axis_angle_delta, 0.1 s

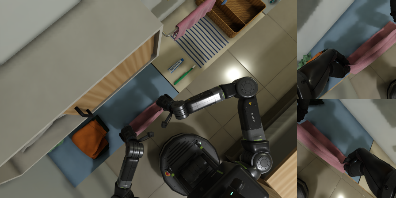R 514 -98 67, -18 -3 -98, 97 14 -19, 0, tips 15 48 121, 21 59 126, 3 54 124, -12 50 122, -28 52 110. L 522 132 66, -19 3 -98, -97 13 19, 0, tips 16 -43 123, 21 -55 126, 4 -52 124, -12 -48 122, -28 -50 110. Base. Camera 508 28 1179, 9 -8 -99, -67 -74 0

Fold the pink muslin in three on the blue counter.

right position: 0.1 0.0 -0.2; rotation: -0.71 0.70 0.02 0.3; thumb: 0.4 1.9 -1.0; index: -0.2 -2.0 -0.8; middle: 0.1 -0.5 -0.2; ring: 0.0 0.1 0.0; little: 0.0 0.0 0.0
left position: 0.2 0.0 -0.2; rotation: 0.64 0.77 -0.01 0.3; thumb: 0.1 -0.9 -0.3; index: -0.1 0.9 -0.3; middle: 0.0 0.3 -0.2; ring: 0.0 0.0 0.0; little: 0.0 0.0 0.0
base: 0.0 0.0 0.0
